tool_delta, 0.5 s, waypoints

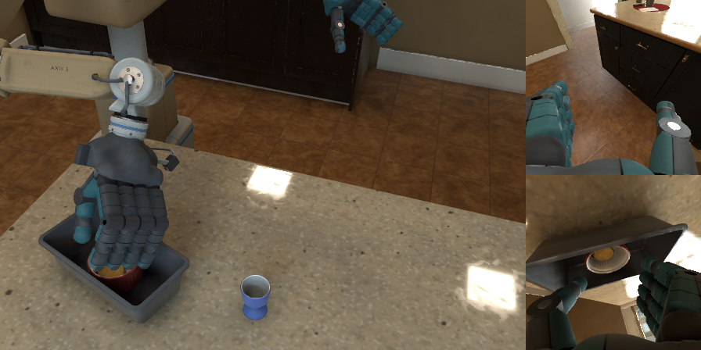R -247 641 585, -22 80 -56, 72 -26 -65, 98, tips 0 -63 180, 43 60 184, 14 60 184, -14 60 184, -43 60 184. L 312 659 1416, 47 55 -69, -84 2 -55, 156, tips 0 97 180, 43 -93 183, 14 -93 183, -14 -93 183, -43 -93 183. Camera 741, 2 64 77, 100 -2 0

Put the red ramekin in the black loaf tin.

R483509407500500499499i500500500m500500500r500500500l500500500 L500500500
